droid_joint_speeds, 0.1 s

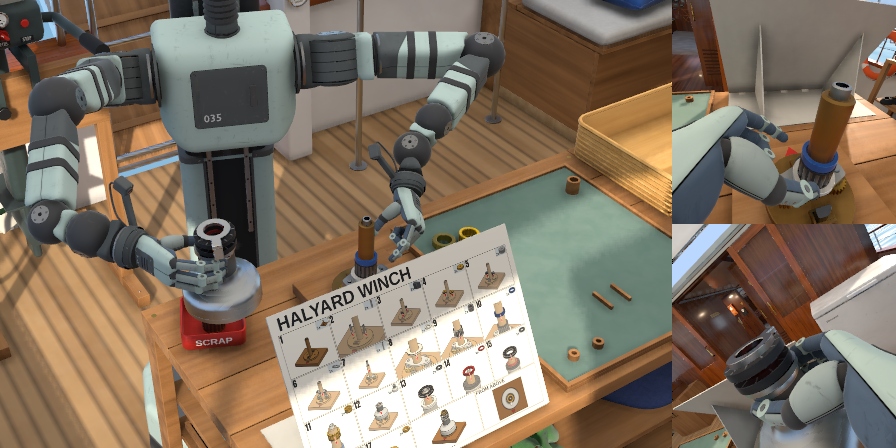R joints 117 18 8 58 -62 -3 53, 676 -81 287, -4 100 -7, 100 5 0, 44, tips 13 11 104, 17 67 105, 4 68 105, -11 68 102. L joints 111 85 58 134 19 27 -17, 482 218 110, 35 -72 -60, -90 -43 0, 36, tips 13 -6 105, 13 -72 106, 6 -37 59, -8 -34 53. Torso joints 696. Base. Camera 1838 -141 1172, -79 16 -59, 20 98 0

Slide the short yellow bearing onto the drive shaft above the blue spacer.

[-0.02, 0.00, 0.01, -0.03, 0.00, -0.01, 0.01, 0.64, 0.000, 0.000, 0.000, 0.000, 0.000, 0.000, 0.000, 0.000, 0.000, 0.000, 0.000, 0.000, 0.13, 1.03, 0.14, -0.06, 0.38, -0.78, -0.58, 0.54, 0.000, 0.000, 0.000, 0.000, 0.000, 0.000, 0.000, 0.007, 0.011, 0.000, 0.000, 0.000, 0.000, 0.000, 0.000, 0.00]
